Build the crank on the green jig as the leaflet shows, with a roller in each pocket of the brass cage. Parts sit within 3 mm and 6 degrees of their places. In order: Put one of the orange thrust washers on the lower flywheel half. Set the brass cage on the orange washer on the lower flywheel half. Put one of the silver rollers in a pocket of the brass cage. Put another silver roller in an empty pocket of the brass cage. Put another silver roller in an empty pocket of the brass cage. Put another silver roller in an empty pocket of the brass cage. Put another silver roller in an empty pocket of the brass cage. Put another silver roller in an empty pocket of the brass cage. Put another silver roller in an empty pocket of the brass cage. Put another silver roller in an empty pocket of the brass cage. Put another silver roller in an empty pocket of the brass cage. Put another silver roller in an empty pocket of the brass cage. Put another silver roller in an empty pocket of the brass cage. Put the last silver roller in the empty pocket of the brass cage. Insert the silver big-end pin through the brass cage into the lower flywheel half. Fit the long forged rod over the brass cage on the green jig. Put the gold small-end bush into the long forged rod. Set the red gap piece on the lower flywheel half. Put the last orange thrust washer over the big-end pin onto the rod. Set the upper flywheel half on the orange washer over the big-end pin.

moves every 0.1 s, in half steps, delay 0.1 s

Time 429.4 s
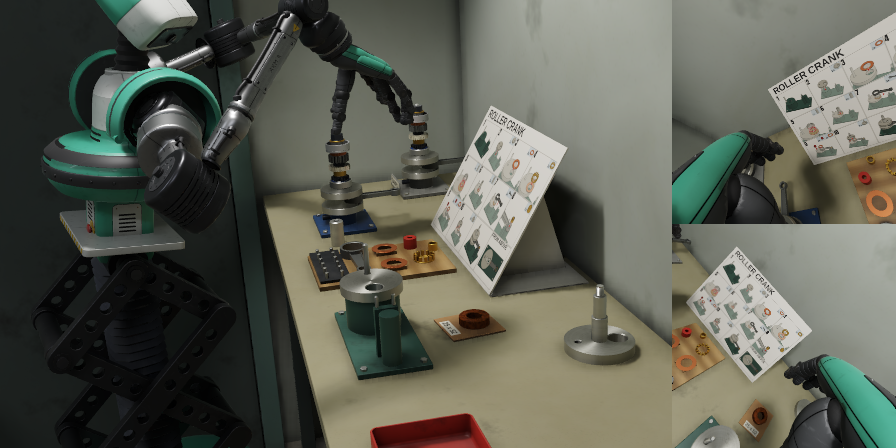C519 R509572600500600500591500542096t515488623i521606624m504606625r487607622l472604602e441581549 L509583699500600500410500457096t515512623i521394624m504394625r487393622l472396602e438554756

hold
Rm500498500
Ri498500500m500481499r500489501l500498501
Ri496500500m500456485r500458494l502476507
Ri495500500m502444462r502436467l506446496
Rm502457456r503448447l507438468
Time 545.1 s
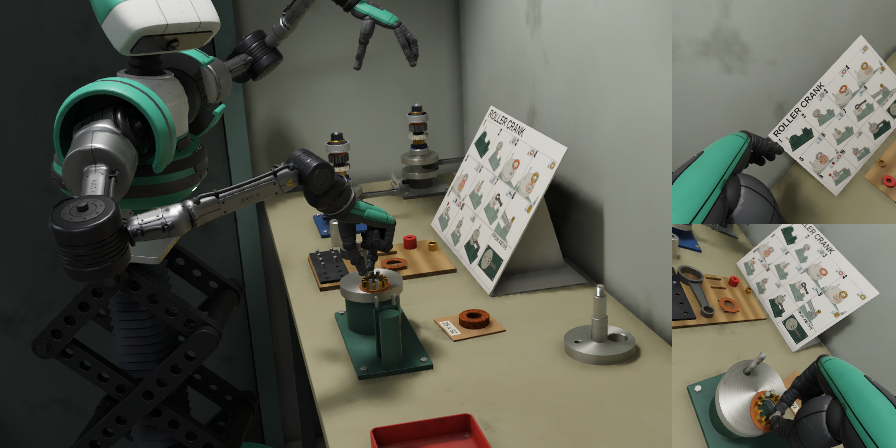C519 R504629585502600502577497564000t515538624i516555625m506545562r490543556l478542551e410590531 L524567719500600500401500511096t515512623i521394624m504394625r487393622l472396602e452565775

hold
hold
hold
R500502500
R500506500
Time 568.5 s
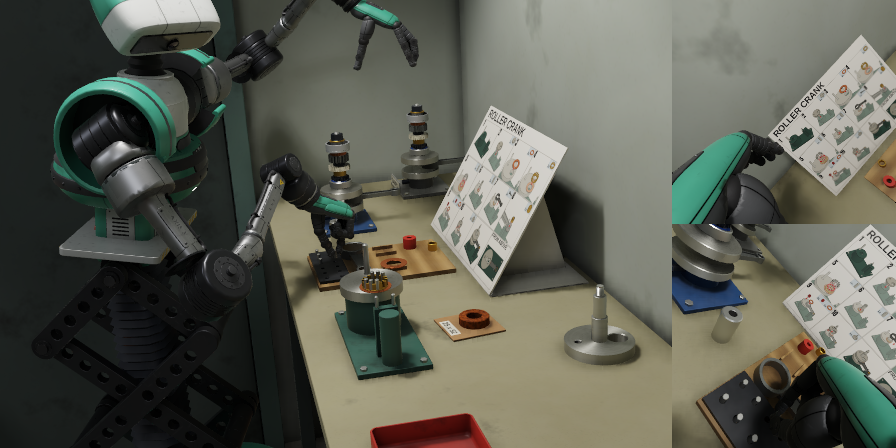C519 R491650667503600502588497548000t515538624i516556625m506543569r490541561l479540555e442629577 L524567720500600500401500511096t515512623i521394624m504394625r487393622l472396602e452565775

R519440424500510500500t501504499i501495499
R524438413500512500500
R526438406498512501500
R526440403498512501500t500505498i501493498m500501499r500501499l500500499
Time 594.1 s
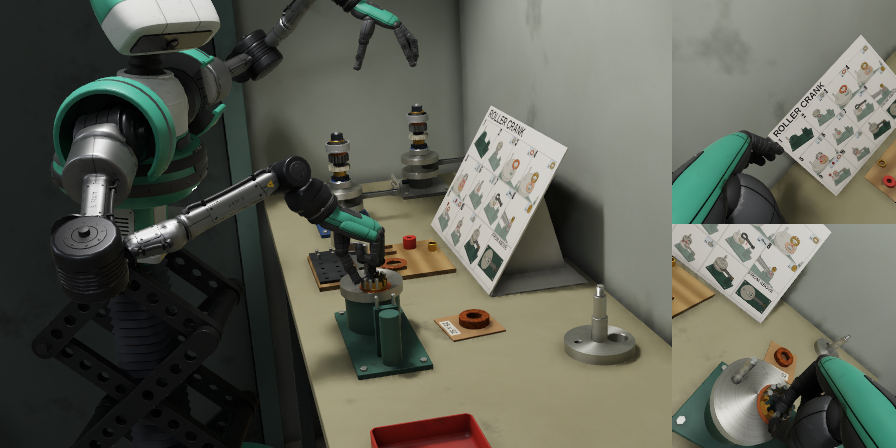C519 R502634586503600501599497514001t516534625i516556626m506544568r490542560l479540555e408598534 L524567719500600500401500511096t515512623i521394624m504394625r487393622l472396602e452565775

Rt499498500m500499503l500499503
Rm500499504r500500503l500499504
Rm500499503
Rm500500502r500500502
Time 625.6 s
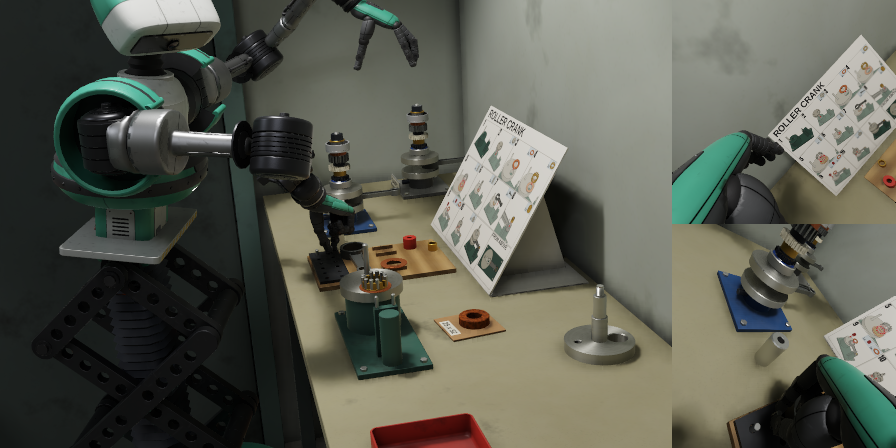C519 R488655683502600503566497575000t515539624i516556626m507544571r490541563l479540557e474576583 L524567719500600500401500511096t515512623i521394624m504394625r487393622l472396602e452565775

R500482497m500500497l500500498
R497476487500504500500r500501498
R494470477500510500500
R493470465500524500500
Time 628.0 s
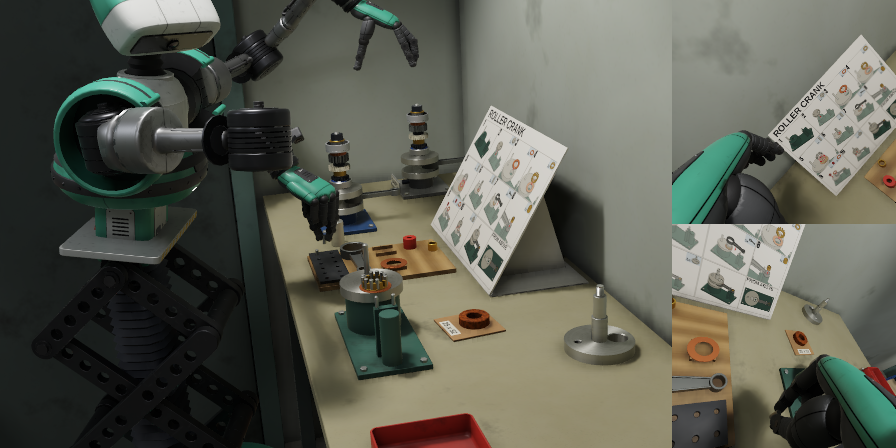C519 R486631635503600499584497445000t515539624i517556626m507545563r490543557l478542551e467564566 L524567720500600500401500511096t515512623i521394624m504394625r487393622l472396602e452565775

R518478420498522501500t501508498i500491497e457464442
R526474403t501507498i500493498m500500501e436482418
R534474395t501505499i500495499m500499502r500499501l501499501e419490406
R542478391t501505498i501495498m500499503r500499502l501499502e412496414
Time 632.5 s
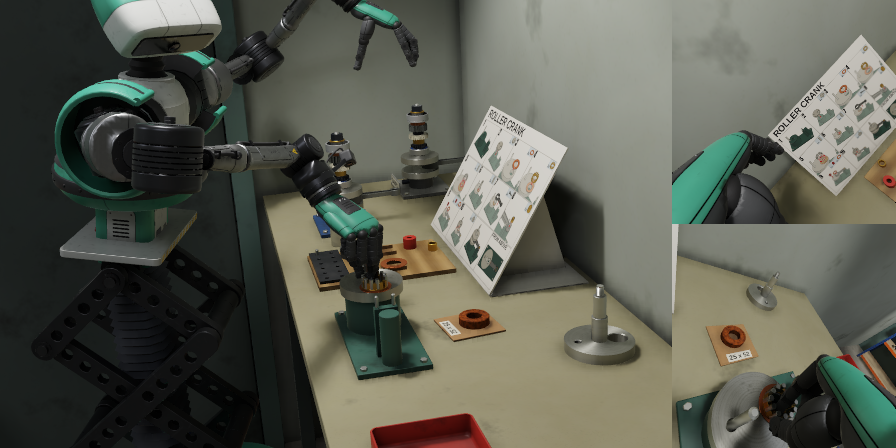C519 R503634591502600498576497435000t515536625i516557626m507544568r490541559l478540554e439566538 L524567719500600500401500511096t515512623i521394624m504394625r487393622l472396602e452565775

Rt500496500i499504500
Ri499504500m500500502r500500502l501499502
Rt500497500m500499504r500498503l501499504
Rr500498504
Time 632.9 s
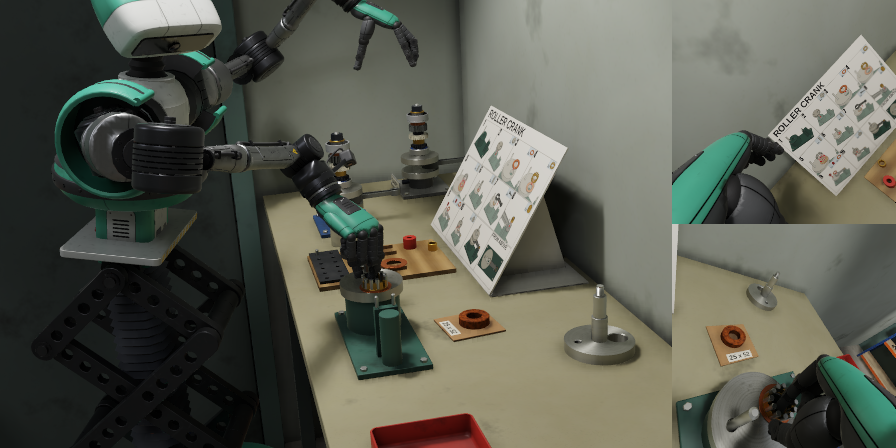C519 R503634591502600498576497435005t515533625i515561626m507544570r490541561l479539555e439566538 L524567719500600500401500511096t515512623i521394624m504394625r487393622l472396602e452565775

Rm499499503l500500504
Rm499500502r500500502l500500502
Rm500500502r500500502l500500502
hold
R500498500r500501502
R498482501
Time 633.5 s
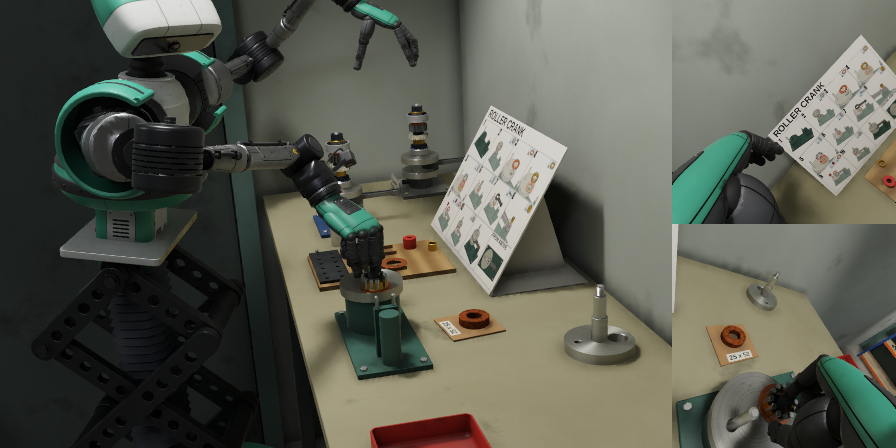C519 R503634591502600498576497435005t515532625i515562626m507543574r490539565l479539560e439566538 L524567719500600500401500511096t515512623i521394624m504394625r487393622l472396602e452565775

R498458504
R483446524
R465448550
R451464577
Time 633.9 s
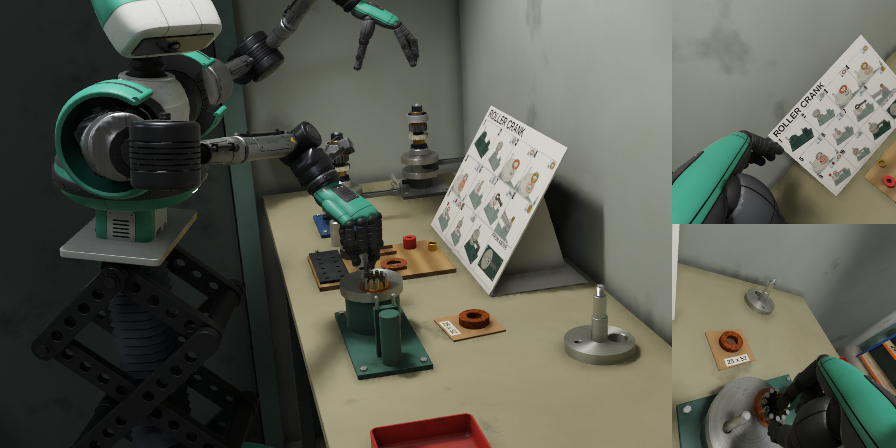C519 R501626594502600498576497435005t515532625i515562626m507543574r490540566l479539560e439563539 L524567719500600500401500511096t515512623i521394624m504394625r487393622l472396602e452565775

R446484590e563478545
R447504597e578482564
R449514598e583490577
R455518601e583480590
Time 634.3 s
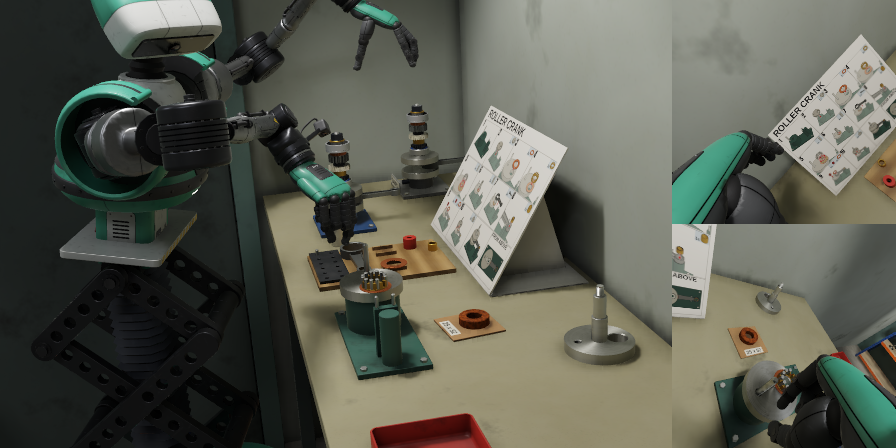C519 R491624612502600498576497435005t515532625i515562626m507543574r490540566l479539560e454560550 L524567720500600500401500511096t515512623i521394624m504394625r487393622l472396602e452565775

R459526600500496500500e579488601
R465530601500486500500e569510598
R470532602501472502500e555522587
R476534600501464502500e544520582
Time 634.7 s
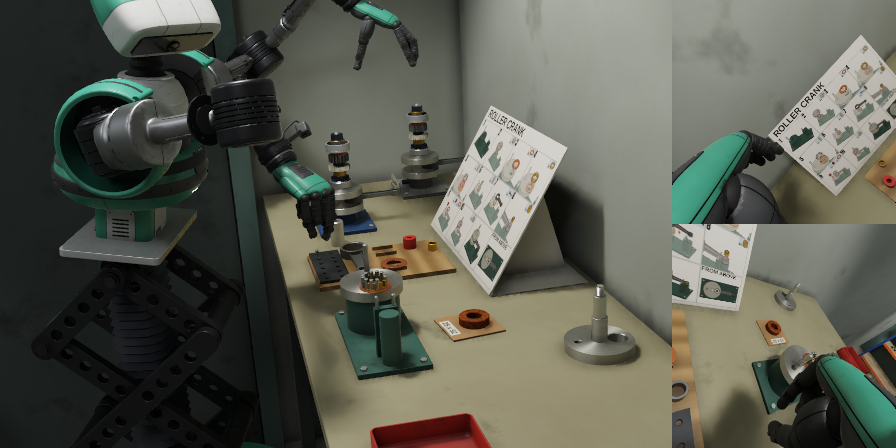C519 R483629633503600498580496440005t515532625i515562626m507543574r490540566l479539560e468560570 L524567720500600500401500511096t515512623i521394624m504394625r487393622l472396602e452566775

R481534599501460502500e534516580
R486538599502460499500e528518582
R492538600502460499500e523518578
R496544599503460500500e518522575
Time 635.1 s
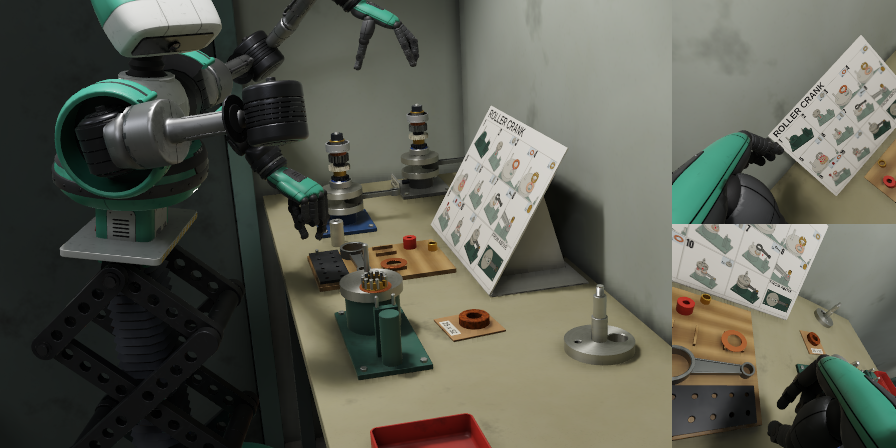C519 R479637653503600498593497463005t515532625i515562626m507543574r490540566l479539560e475564587 L524567719500600500401500511096t515512623i521394624m504394625r487393622l472396602e452565775

R501546598501460502500e513522571
R507544593502462499500e508522565
R508542585502464499500e505530552
R509540567502474499500e503548533
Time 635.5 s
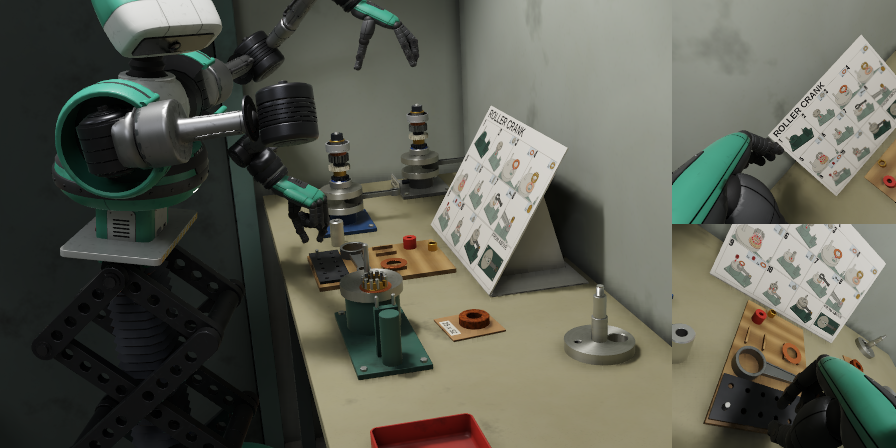C519 R480646673503600499599497489005t515532625i515562626m507543574r490540566l479539560e477569601 L524567719500600500401500511096t515512623i521394624m504394625r487393622l472396602e452565775

R509534547502486499500e500560520
R507522522e499544506
R503510508
hold
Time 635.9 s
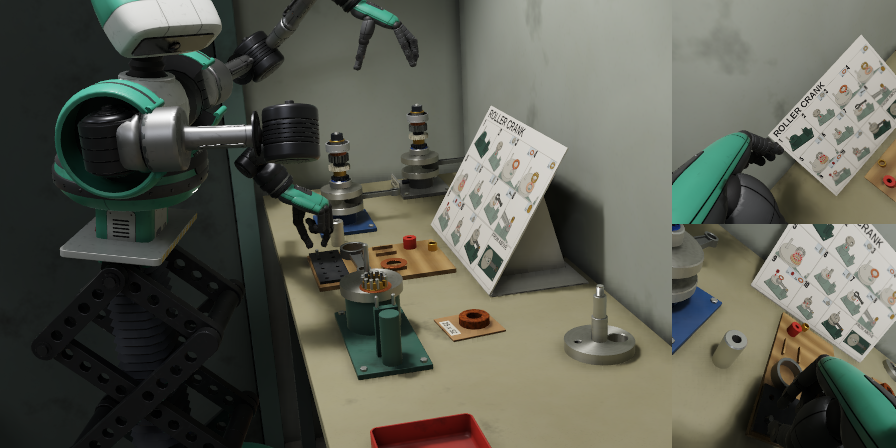C519 R481652682503600499600497498005t515532625i515562626m507543574r490540566l479539560e477577604 L524567720500600500401500511096t515512623i521394624m504394625r487393622l472396602e452566775

hold
hold
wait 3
R499504498e499512496
R499510498e498522494
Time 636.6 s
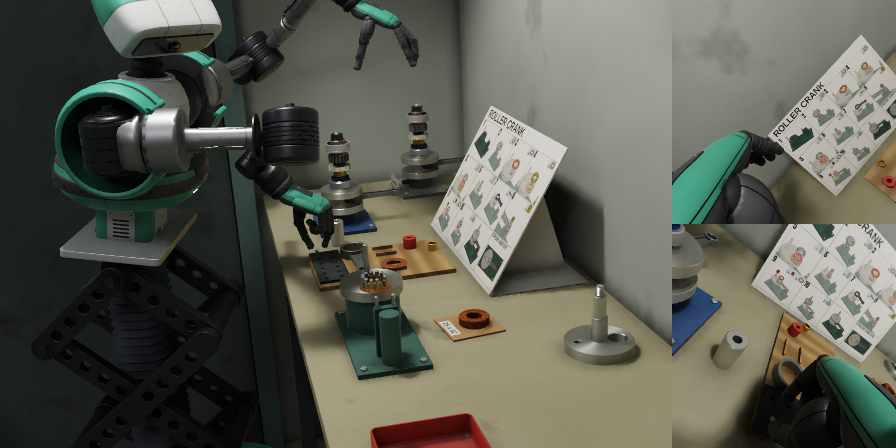C519 R481652682503600500600497498005t515532625i515562626m507543574r490540566l479539560e477578604 L524567719500600500401500511096t515512623i521394624m504394625r487393622l472396602e452565775

R499512498e498524494
R500512500e499522496
R500512500e498518497
R500512500
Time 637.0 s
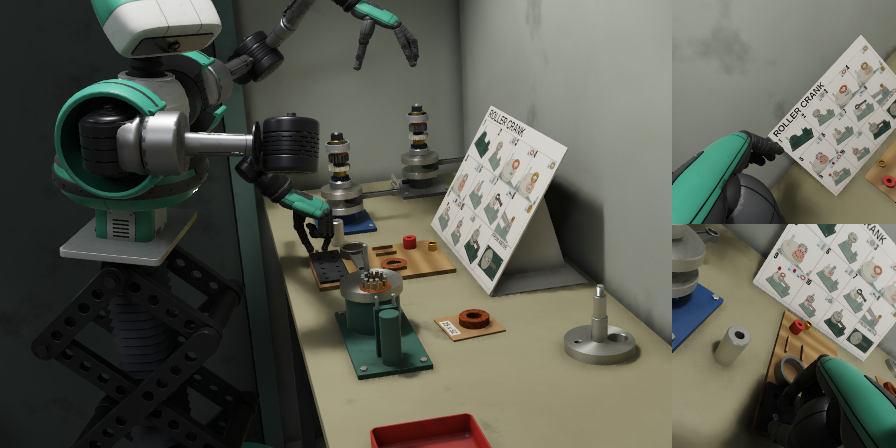C519 R481654681503600500600497498005t515532625i515562626m507543574r490540566l479539560e476583603 L524567719500600500401500511096t515512623i521394624m504394625r487393622l472396602e452566775

R500510500
R497498500
R499498498
hold
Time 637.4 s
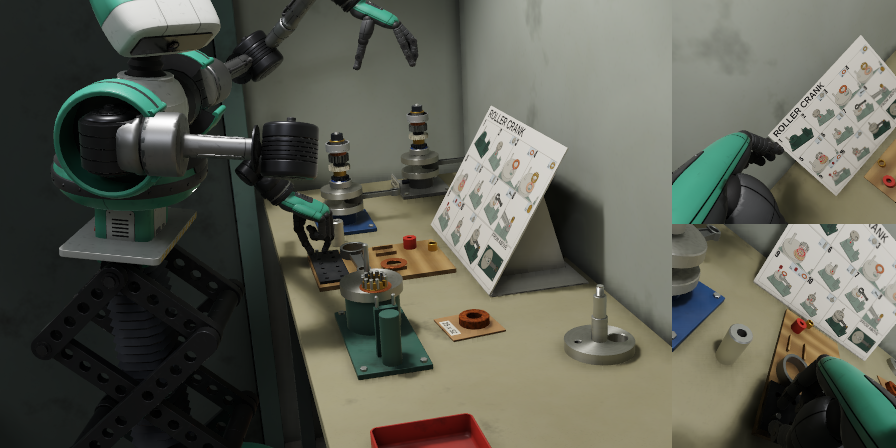C519 R480655681503600500600497498005t515532625i515562626m507543574r490540566l479539560e476583603 L524567719500600500401500511096t515512623i521394624m504394625r487393622l472396602e452565775

L500498500
hold
hold
hold
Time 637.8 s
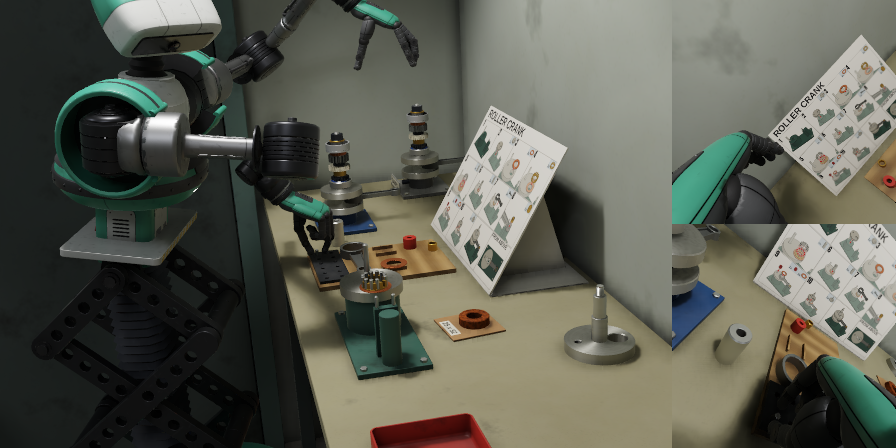C519 R481655681503600500600497498006t515532625i515562626m507543574r490540566l479539560e476583603 L524567720500600500401500511096t515512623i521394624m504394625r487393622l472396602e452565775

hold
hold
R498498501
R497498502
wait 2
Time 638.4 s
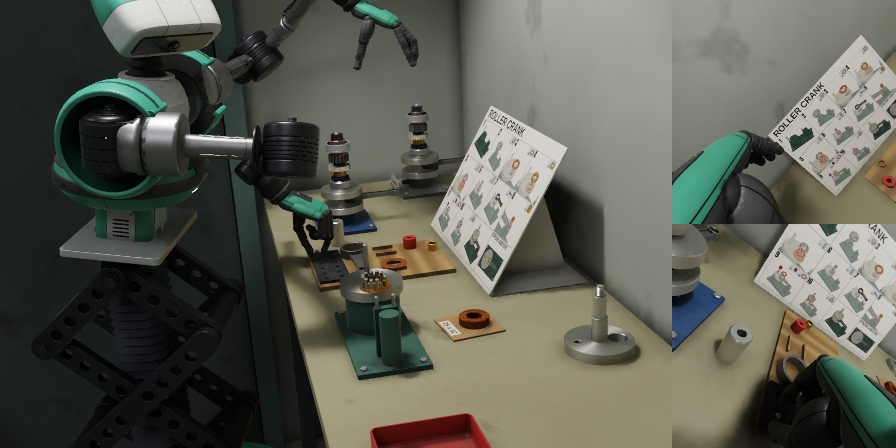C519 R480655682503600500600497498006t515532625i515562626m507543574r490540566l479539560e476583603 L524567720500600500401500511096t515512623i521394624m504394625r487393622l472396602e452565775

hold
R500500500t500506500i501493500
hold
Rt500506500i501493500
Rt500506500i501493499
R500498500t500503498i501495498
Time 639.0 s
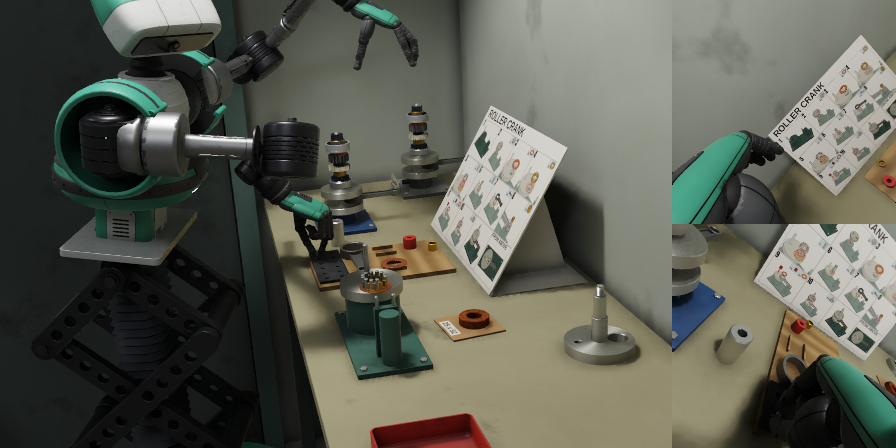C519 R481655682503600500600497498000t515537625i516556626m507543574r490540566l479539560e476583603 L524567720500600500401500511096t515512623i521394624m504394625r487393622l472396602e452565775

R500494500t501508497i502491497m500500498r500500497l500500498
R500490500t501510496i501490496m500500497l501500497
R500486500i501491497m500500497
R499480493m500500497r500500497l501501497
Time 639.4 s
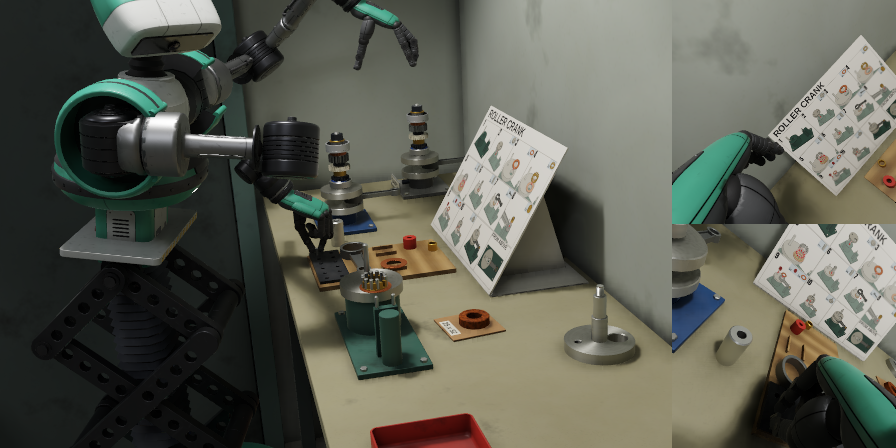C519 R481654682503600500600497498000t515537624i516554626m507543571r490540564l479539558e476582603 L524567720500600500401500511096t515512623i521394624m504394625r487393622l472396602e452565775

R497470480m500500497
R497460457500506500500
R497454431500514500500t502509497m500500497r500500497l500500498e499474440
R498452410500520500500e495470422
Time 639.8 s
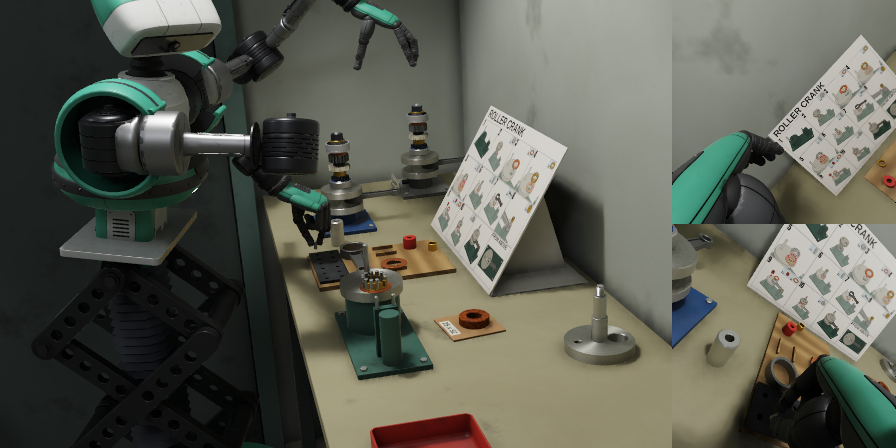C519 R480647676503600500600497496000t515537624i516555626m507543568r490540561l479540555e476579595 L524567720500600500401500511096t515512623i521394624m504394625r487393622l472396602e452565775

R501450398498520501500m500500497r500500497l500500498e487470411
R506452391498522501500e478470400
R511454390498522501500m500500497r499501498l500501498e468468398
R515458389500522500500e458470394
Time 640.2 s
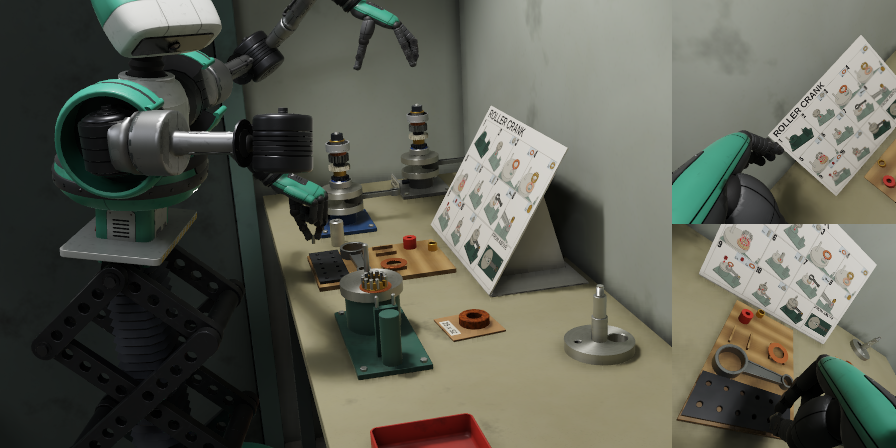C519 R481637655503600500598497481000t515538624i516555626m507543565r491540558l479540553e472572576 L524567719500600500401500511096t515512623i521394624m504394625r487393622l472396602e452565775

R521458390500522500500e447474397
R526460391498524501500m500501499r500501499l500501499e438476398
R530462393498524501500e431478409
R536464393498522501500e424482412
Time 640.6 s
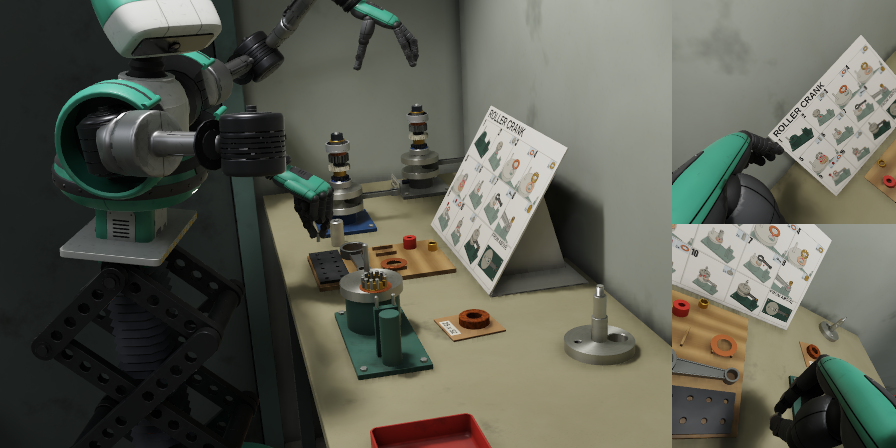C519 R485629633503600499594497466000t515538624i516555626m507544563r490541557l478542551e460567555 L524567719500600500401500511096t515512623i521394624m504394625r487393622l472396602e452565775

R539470394498522501500m500501499r500501499e422490423
R546472393500522500500e421496435
R550476395500522500500e427496448
R556482396499522498500
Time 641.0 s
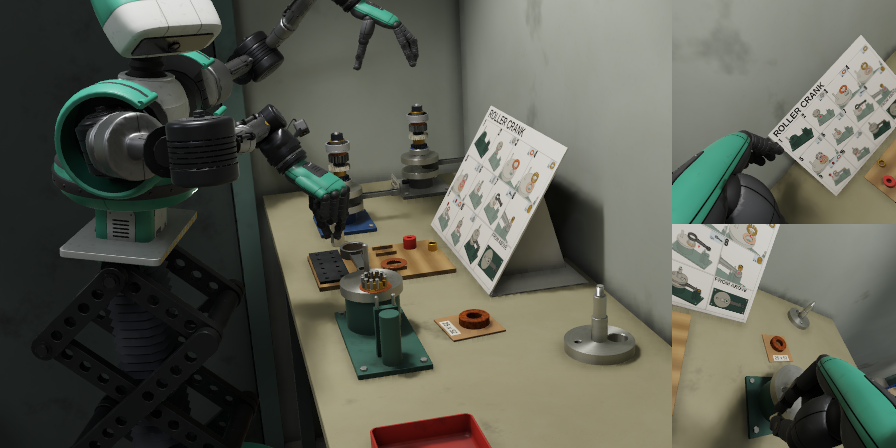C519 R493623611502600499588498452000t515538624i516555626m507545562r490542556l478542551e443566541 L524567719500600500401500511096t515512623i521394624m504394625r487393622l472396602e452565775

R558490399499522498500
R559504406497522500500
R558518414498520501500
R546532436500516500500
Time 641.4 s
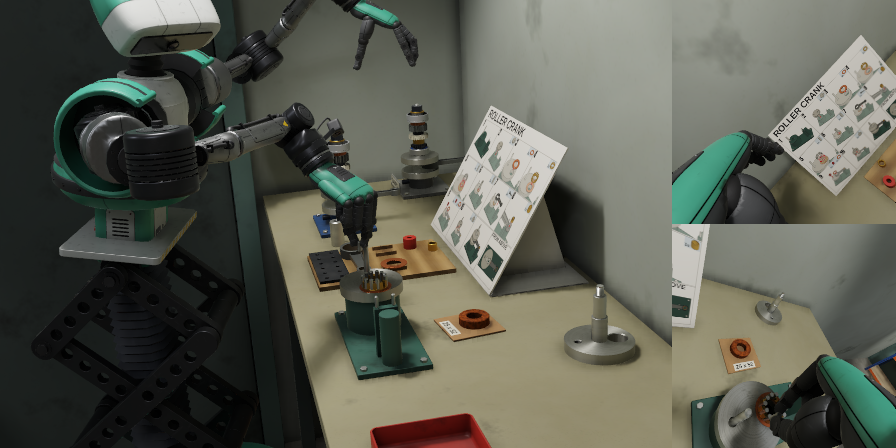C519 R505622591502600498579497439000t515538624i516555626m507545562r490542556l478542551e435568536 L524567719500600500401500511096t515512623i521394624m504394625r487393622l472396602e452565775

R528538461
R510532484499504498500
R503516495
hold
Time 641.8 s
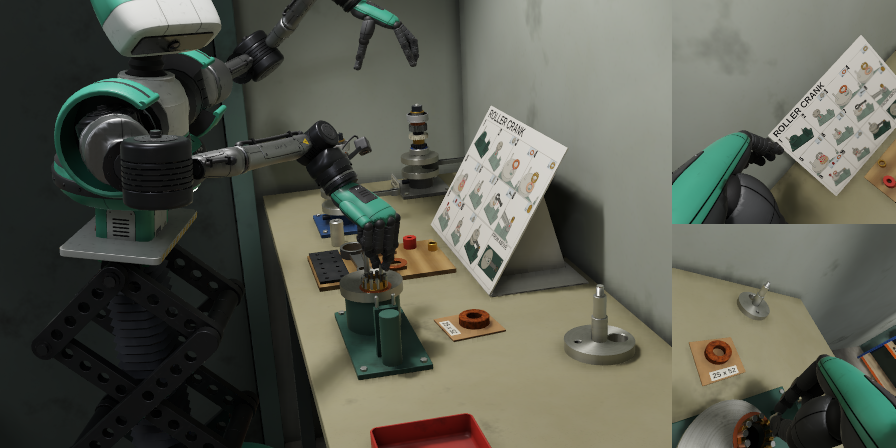C519 R510629584502600498576498435000t515538624i516555626m507545562r490542556l478542551e435570536 L524567719500600500401500511096t515512623i521394624m504394625r487393622l472396602e452565775

hold
hold
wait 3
R498502501
R498506501
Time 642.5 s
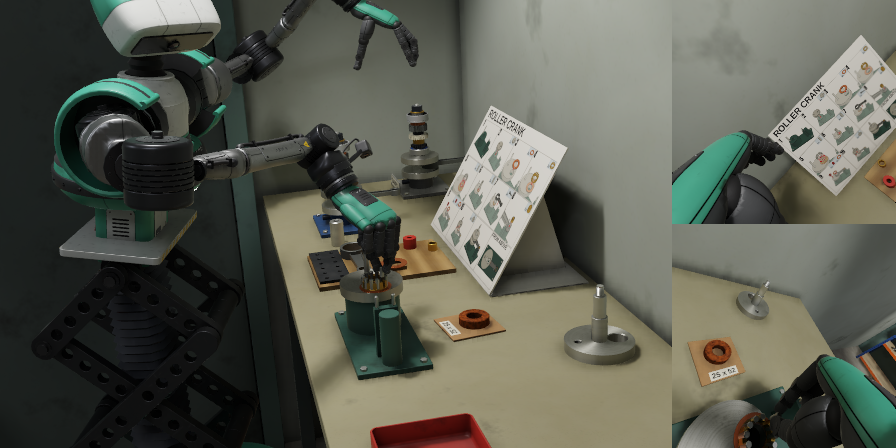C519 R510629584502600498576497435000t515538624i516555626m507545562r490542556l478542551e435570536 L524567719500600500401500511096t515512623i521394624m504394625r487393622l472396602e452565775

R500510500
R501512502
R500512500
R498508501e504496502
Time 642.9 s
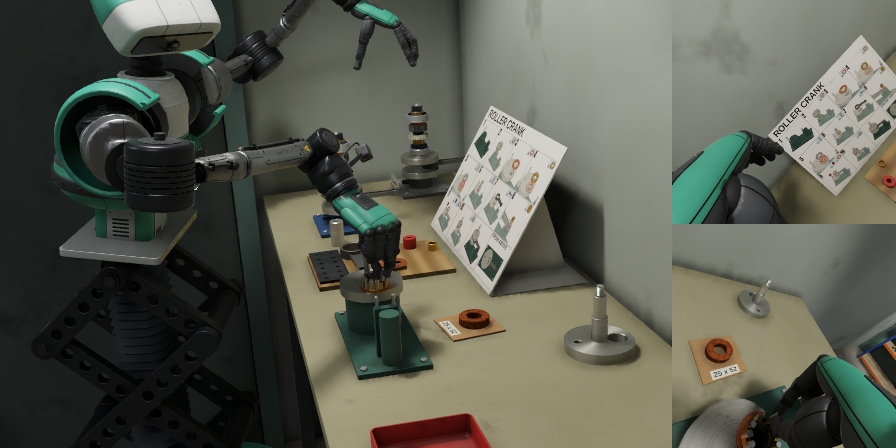C519 R510631584502600498576497435000t515538624i516555626m507545562r490542556l478542551e436571536 L524567719500600500401500511096t515512623i521394624m504394625r487393622l472396602e452565775

R499504498
R500504500
R500508500
R500512500
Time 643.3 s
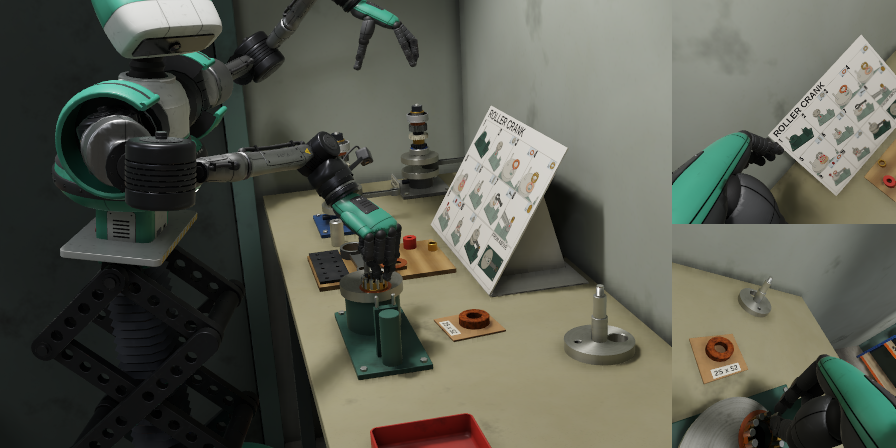C519 R510633584502600498576497435000t515538624i516555626m507545562r490542556l478542551e436571536 L524567720500600500401500511096t515512623i521394624m504394625r487393622l472396602e452566775

R499512498
hold
R500500500
hold
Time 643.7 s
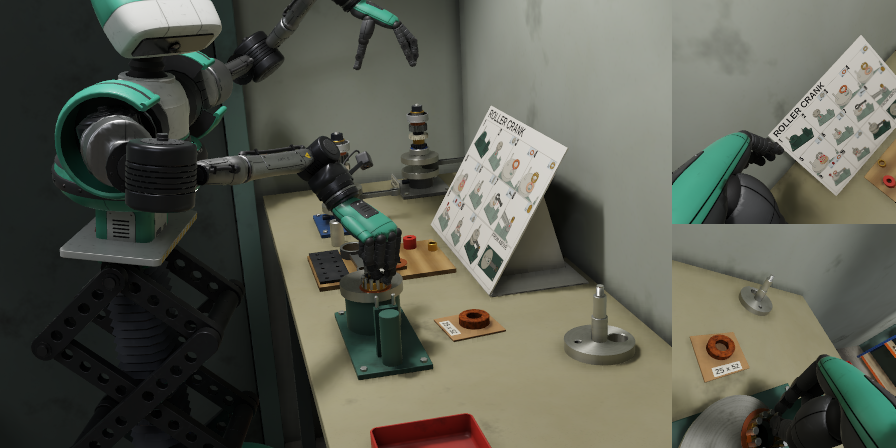C519 R510634584502600498576497435000t515538624i516555626m507545562r490542556l478542551e436571536 L524567720500600500401500511096t515512623i521394624m504394625r487393622l472396602e452566775

hold
hold
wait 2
Rt502508498r500501500
Rt501504499i501496499
